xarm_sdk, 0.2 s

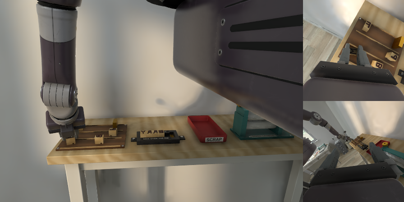R 289 -180 1045, 45 89 -7, 83 -45 -33, 94. L 473 451 837, 62 15 -77, 24 -97 1, 25. Base. Camera -119 276 1119, 95 -14 -29, -15 -99 -1
right.set_servo_cartesian([288.8, -179.7, 1045.2, -102.0, -70.2, -15.5])
right.set_gripper_position(850)
left.set_servo_cartesian([472.5, 451.5, 837.2, 179.5, -39.9, 14.0])
left.set_gripper_position(223)
base.move(0.0, 0.0, 0.0)

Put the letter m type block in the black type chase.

right.set_servo_cartesian([288.8, -179.8, 1045.2, -102.0, -70.3, -15.5])
left.set_servo_cartesian([472.6, 451.5, 849.7, 179.4, -39.9, 13.7])
left.set_gripper_position(0)
base.move(0.1, 0.0, 0.0)
